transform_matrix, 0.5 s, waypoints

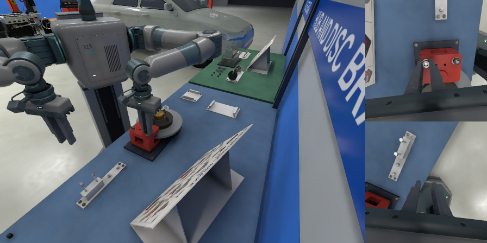R 419 -271 178, 0 0 -100, -73 -68 0, 28. L 501 -1 133, -1 0 -100, -88 -47 1, 16. Base. Camera 1006 -225 607, -60 50 -62, 62 78 2
right matrix: 0.679 -0.734 0.002 0.419 -0.734 -0.679 0.001 -0.271 0.000 -0.002 -1.000 0.178; gripper: 0.028
left matrix: 0.466 -0.885 -0.007 0.501 -0.885 -0.466 0.001 -0.001 -0.004 0.006 -1.000 0.133; gripper: 0.016
base: 0.000 0.000 0.000

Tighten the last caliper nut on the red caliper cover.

right matrix: 0.678 -0.735 0.003 0.419 -0.735 -0.678 0.000 -0.271 0.002 -0.002 -1.000 0.178
left matrix: 0.643 -0.766 0.000 0.502 -0.766 -0.643 -0.001 0.000 0.001 0.001 -1.000 0.134; gripper: 0.026
